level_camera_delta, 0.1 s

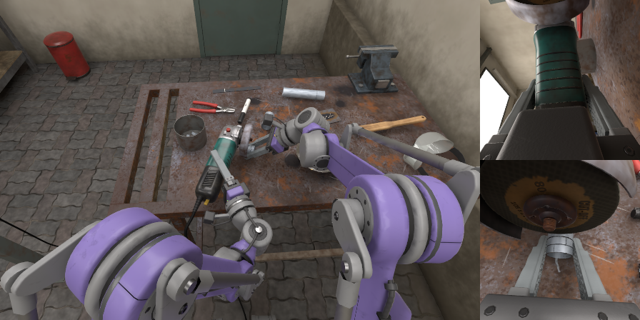R 32 650 518, -67 72 19, 28 0 96, 35. L -69 573 416, -44 0 90, -6 100 -2, 60. Camera 665, 0 80 60, 100 0 0

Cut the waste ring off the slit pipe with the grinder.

R500501500500500500465 L501501500502500499490
